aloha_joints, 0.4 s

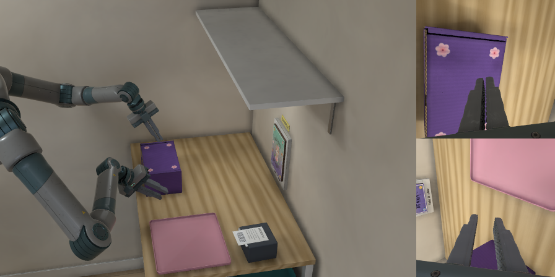R joints 23 47 -53 129 1 -79 -7, 581 -264 995, 75 -6 -66, -61 31 -73, 26. L joints 56 20 -59 93 41 -85 -38, 724 48 1042, 41 -16 -90, 90 -5 43, 4. Torso joints 900. Base. Camera -90 -1737 2200, 44 74 -51, 86 -51 0
[0.971, 0.342, -1.029, 1.616, 0.719, -1.490, -0.658, 0.03, 0.395, 0.823, -0.917, 2.244, 0.022, -1.381, -0.118, 0.21, 0.900, 0.000, 0.000, 0.000]

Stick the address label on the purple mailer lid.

[0.989, 0.339, -0.996, 1.540, 0.731, -1.459, -0.660, 0.05, 0.282, 1.039, -0.867, 2.151, -0.069, -1.116, -0.042, 0.21, 0.901, 0.000, 0.000, 0.000]
